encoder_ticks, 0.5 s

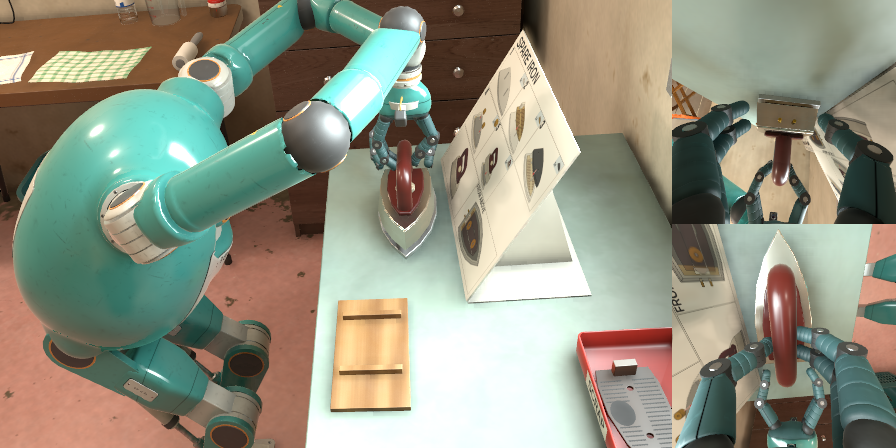R joints 149 46 -88 86 -60 94 73, 491 -11 118, -3 -2 -100, -100 3 3, 18, tips 0 -17 144, 12 18 146, -12 18 146. L joints 113 86 -77 110 -40 52 36, 489 104 44, -4 -77 -64, 100 0 -6, 76, tips 0 47 146, 12 -46 146, -12 -46 147. Torso joints 321. Base. Camera 495 -1163 830, -10 80 -59, 99 5 -9
3738,2569,1044,3026,1370,3117,2878,18,0,-17,144,12,18,146,-12,18,146,3338,3027,1173,3303,1598,2644,2453,76,0,47,146,12,-46,146,-12,-46,147,321,0,0,2048

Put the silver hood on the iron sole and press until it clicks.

3733,2572,1043,3033,1366,3110,2881,3,0,14,126,12,-9,133,-12,-9,133,3338,3027,1173,3304,1598,2644,2453,76,0,47,146,12,-46,146,-12,-46,147,321,0,0,2048
